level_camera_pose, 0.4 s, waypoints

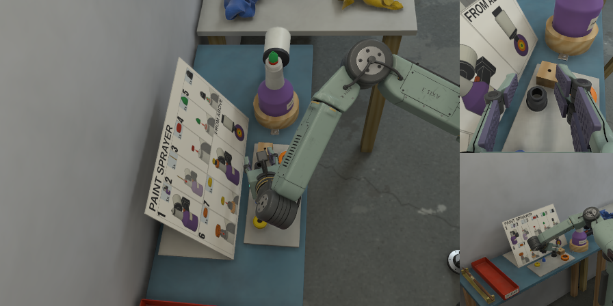R -53 1057 616, -16 54 83, 98 0 18, 51. Base. Camera 1143, -11 85 52, 99 12 0
R487764404484554583598500518051 B500500500

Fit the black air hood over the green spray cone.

R487765404485555582598500518050
